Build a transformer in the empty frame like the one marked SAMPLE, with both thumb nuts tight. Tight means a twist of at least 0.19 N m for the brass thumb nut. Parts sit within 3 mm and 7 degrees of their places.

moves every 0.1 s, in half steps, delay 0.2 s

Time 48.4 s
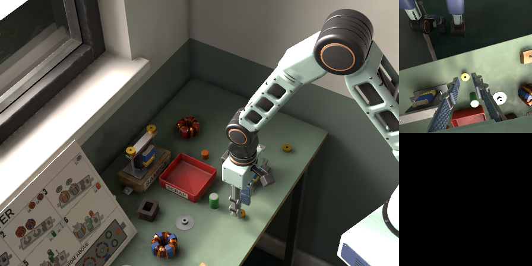C546 R516827499499600500446499416037e558683479

R501520502
R501512502
R502506499
hold
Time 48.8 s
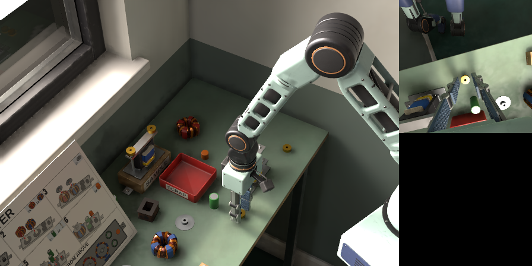C546 R516832499499600500446500416037e555686481

hold
hold
R500500500502500499477
hold
hold
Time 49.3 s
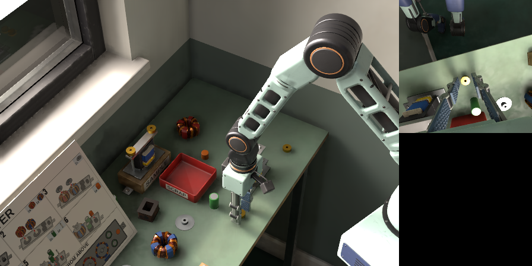C546 R516833499499600500446499416037e554686481

hold
hold
hold
hold
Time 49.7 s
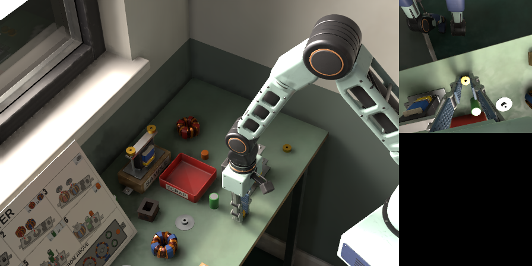C546 R516833499500600501446500416023e554686480

hold
R500486500
R500472503500494500500
R501456507500476500500
R501448512500458500500
R502446519500444500500
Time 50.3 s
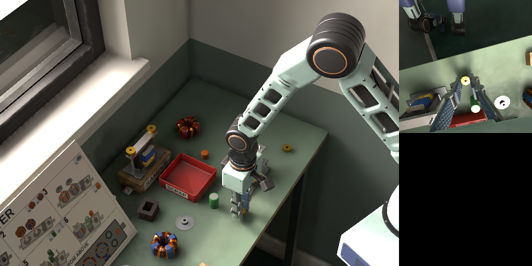C546 R516831500500600501447500415023e556684479

R502450522500438500500
R503454526499436498500
R503460526499436498500
R501464527500434500500
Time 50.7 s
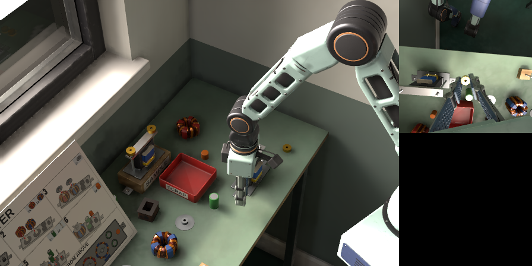C546 R517819503499600501484501401023e565679481

R503466526500436500500
R504470528500436500500
R502474529500436500500
R501476527500434500500
